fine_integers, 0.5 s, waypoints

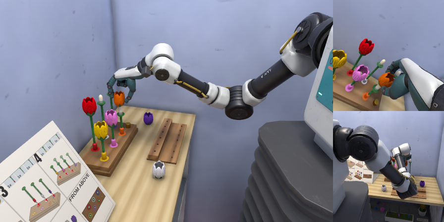R 547 -408 198, 27 -7 -96, 93 -24 28, 38, tips 15 20 124, 23 73 125, 6 74 125, -10 41 61, -21 39 56. Base. Camera 413 431 597, -4 -88 -48, -100 3 3
54725,-40828,19839,23006,17770,2476,3824,1533,2023,12440,2322,7332,12478,631,7363,12525,-953,4071,6133,-2126,3943,5557,0,0,0

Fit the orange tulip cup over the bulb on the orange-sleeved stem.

54660,-41005,16991,23008,17767,2479,3440,1482,2307,12426,2306,7204,12456,630,7334,12478,-958,4082,6106,-2101,3944,5556,2,3,-2
